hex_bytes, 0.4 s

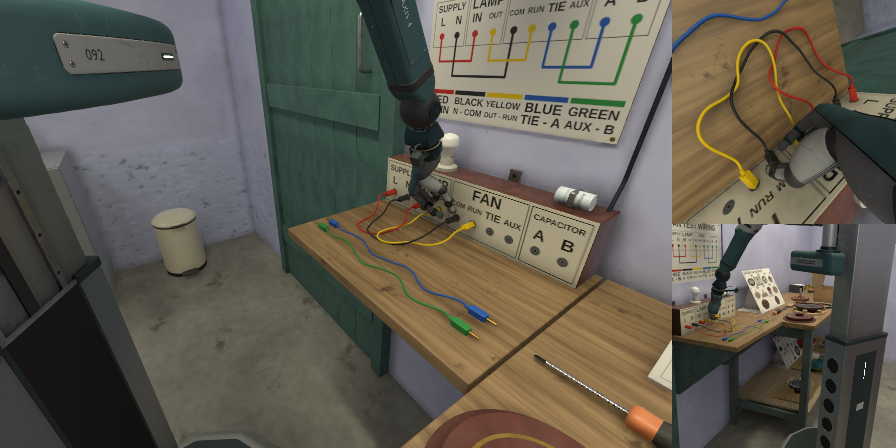R 238 306 657, 66 71 -24, -41 62 67, 12, tips 16 29 124, 15 67 125, 7 44 67. Base. Camera 368, -1 45 89, 100 2 0

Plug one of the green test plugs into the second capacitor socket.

9D36747C7859946B09E1C7EF8068037FF7E17FE800803815800800800
